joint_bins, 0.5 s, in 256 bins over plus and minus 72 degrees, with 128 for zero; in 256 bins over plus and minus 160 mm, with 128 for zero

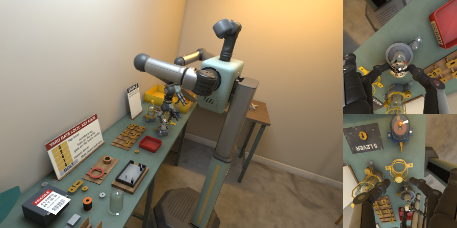R joints 94 44 -102 127 -81 -4 -13, 400 -182 182, -1 0 -100, -99 -11 1, 42, tips 0 -31 145, 23 103 129, 0 29 146, -23 103 129. L joints 95 8 -117 118 -65 -7 76, 350 12 111, -1 0 -100, 51 86 0, 41, tips 0 28 145, 23 -95 135, 0 -30 147, -23 -94 136. Torso joints 877. Base. Camera -190 1159 824, 35 -82 -46, -87 -47 16

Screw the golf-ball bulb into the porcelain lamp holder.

128 128 128 128 128 129 128 86 128 128 128 128 128 128 128 128 128 128 128 128 137 123 119 129 140 132 31 52 128 128 128 128 129 129 128 128 128 128 129 129 126 128 128 128
